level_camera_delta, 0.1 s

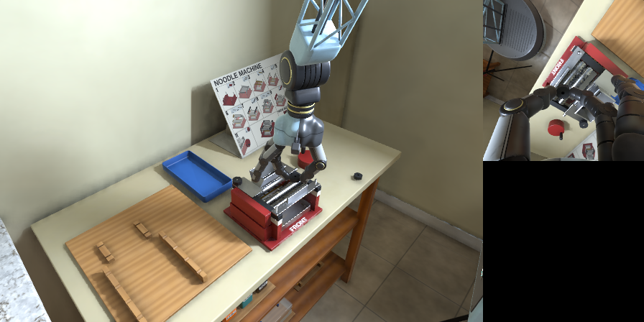R 123 517 652, 0 100 0, -96 0 27, 22, tips 0 -25 175, 30 95 176, 0 20 178, -30 95 176. Base. Camera 697, -2 59 81, 100 3 0

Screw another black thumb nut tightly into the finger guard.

R467504463499510500485t500508497i500500500m500487495r500500500 B500500500
